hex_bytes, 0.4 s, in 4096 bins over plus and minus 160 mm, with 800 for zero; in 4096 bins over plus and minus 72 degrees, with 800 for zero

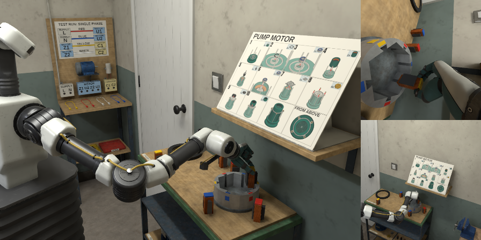R 255 553 1016, 70 71 -1, 1 1 100, 26, tips 15 26 124, 23 67 125, 6 67 125, -10 43 56, -22 42 51. Base. Camera 693, 0 33 94, 100 1 0

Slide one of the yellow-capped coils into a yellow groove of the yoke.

91680191D800800800E13800800800800800800800800800800800800800800800800800800
